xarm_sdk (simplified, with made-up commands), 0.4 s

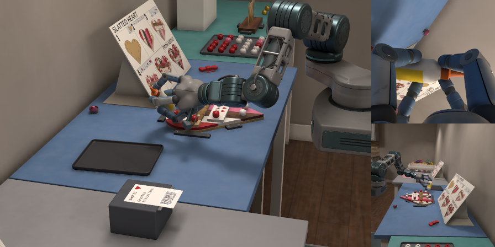R 610 142 120, 91 -32 -26, 23 -14 96, 46, tips 0 -38 157, 24 0 157, 0 26 157, -40 0 156. Base. Camera 83 1707 783, 25 -88 -41, -96 -27 -1
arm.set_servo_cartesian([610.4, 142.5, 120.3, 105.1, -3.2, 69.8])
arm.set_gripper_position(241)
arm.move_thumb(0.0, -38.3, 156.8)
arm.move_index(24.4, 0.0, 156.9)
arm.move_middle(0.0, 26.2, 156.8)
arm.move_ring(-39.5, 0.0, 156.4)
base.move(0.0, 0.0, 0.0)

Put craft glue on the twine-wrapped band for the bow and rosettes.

arm.set_servo_cartesian([624.2, 169.5, 122.5, 103.4, -33.1, 60.9])
arm.set_gripper_position(165)
arm.move_thumb(0.0, -30.7, 154.6)
arm.move_index(13.4, 3.0, 151.9)
arm.move_middle(4.0, 14.2, 151.9)
arm.move_ring(-28.5, 4.0, 153.4)
